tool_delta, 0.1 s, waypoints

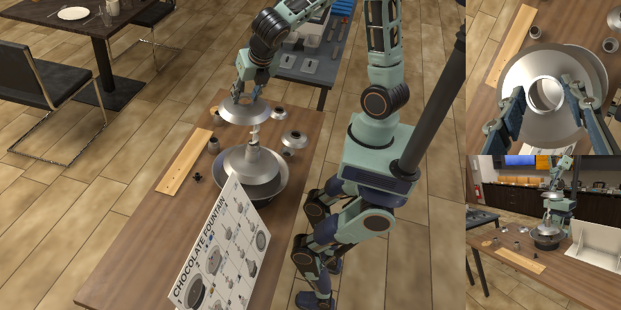R 60 617 899, -14 91 38, 94 0 33, 48. Base. Camera 1777, 3 69 72, 100 -4 0

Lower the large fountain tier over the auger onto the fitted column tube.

R508519499501500497490 B500500500
